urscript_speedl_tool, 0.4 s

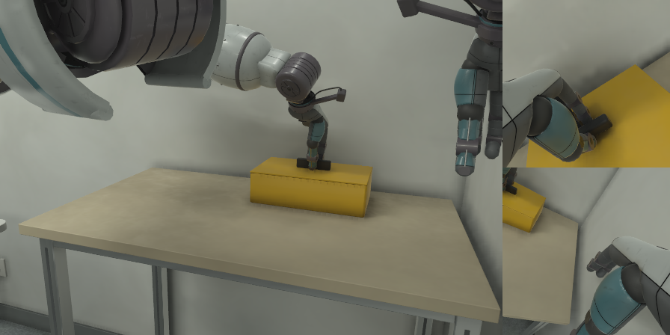R 307 113 543, 0 100 0, 58 0 81, 119, tips 21 -14 152, 30 130 154, 6 130 155. L 170 246 1035, 1 100 1, -35 2 -94, 10, tips 21 -44 153, 30 -73 155, 5 -74 154. Base. Camera 351, 0 25 97, 100 -2 0

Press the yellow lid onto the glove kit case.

speedl(in_tool([0.000, 0.000, 0.000, 0.00, 0.00, 0.00]), a=5) # right
rq_move(0) # right
set_thumb([0.000, 0.000, 0.000]) # right
set_index([0.000, 0.000, 0.000]) # right
set_middle([0.000, 0.000, 0.000]) # right
speedl(in_tool([-0.001, -0.001, 0.029, 0.00, 0.00, 0.00]), a=5) # left
rq_move(255) # left
set_thumb([0.000, 0.000, 0.000]) # left
set_index([0.000, 0.000, 0.000]) # left
set_middle([0.000, 0.000, 0.000]) # left
set_base([0.000, 0.000, 0.000])
